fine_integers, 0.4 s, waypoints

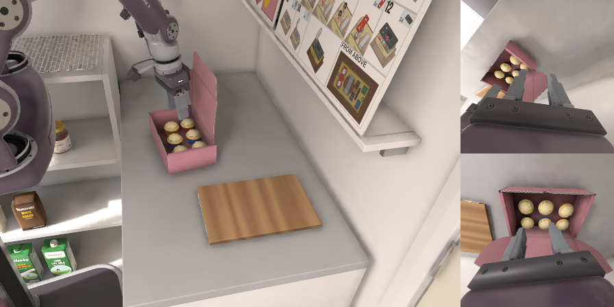R 450 1 144, 13 0 -99, -20 98 -2, 47. L 472 198 204, 17 -17 -97, 83 56 4, 45. Base. Camera 223 -825 683, 33 71 -63, 92 -40 4
45040,139,14420,-2998,29994,-130,4698,47214,19796,20419,13693,25657,-1081,4470,0,0,0

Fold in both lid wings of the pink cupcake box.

45832,-6814,20933,-9612,27334,-461,4698,51413,17147,21297,18995,21449,175,4470,7,-1,0
